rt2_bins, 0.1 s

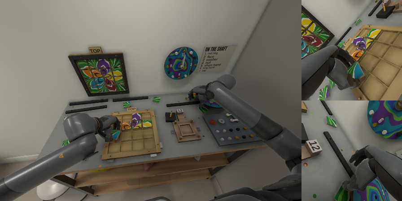R 569 -400 59, 3 -13 -99, 95 31 -1, 60, tips 17 8 124, 27 85 125, 6 84 125, -13 40 67. L 454 99 53, -2 0 -100, -90 43 1, 44, tips 17 -14 124, 26 -75 125, 6 -75 125, -13 -42 57. Base. Camera 130 -17 548, 71 -15 -69, -21 -98 0

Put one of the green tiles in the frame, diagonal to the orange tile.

0 129 126 128 128 128 131 98 128 128 128 128 128 128 128 128 128 128 128 128 128 128 128 128 128 152 176 128 128 128 128 128 128 128 128 128 128 128 128 128 128 128
